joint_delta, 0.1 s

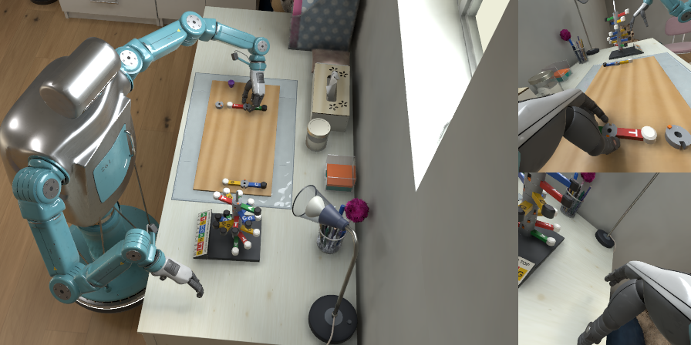R joints 29 27 -8 128 23 -103 22, 492 -263 118, 0 0 -100, 100 0 0, 96, tips 15 -12 123, 21 106 124, 4 106 125. L joints 71 76 -92 52 149 -75 -78, 398 523 29, -28 -32 -91, -75 66 0, 20, tips 15 -22 125, 15 -71 126, 7 -43 74. Torso joints 237. Base. Camera 877 -816 1630, -17 54 -82, 94 34 3

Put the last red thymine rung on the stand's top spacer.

L496496501493503500496491t499494500i500507500m500500499 B500500500
